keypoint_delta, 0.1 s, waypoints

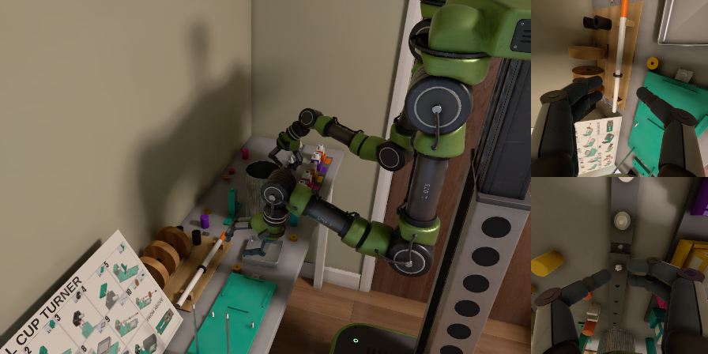R 89 910 1524, -8 100 1, 98 8 -16, 19, tips 0 -19 129, 12 17 130, -12 17 131. L -61 823 966, -68 71 21, 67 71 -21, 47, tips 0 33 145, 12 -31 147, -12 -31 147. Base. Camera 1751, 1 53 85, 100 -2 0

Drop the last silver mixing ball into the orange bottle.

R494526497503501498495500501t500501500i500499500m500501499 L500499500505505498498499501t500500500i500499500m500499500 B500500500
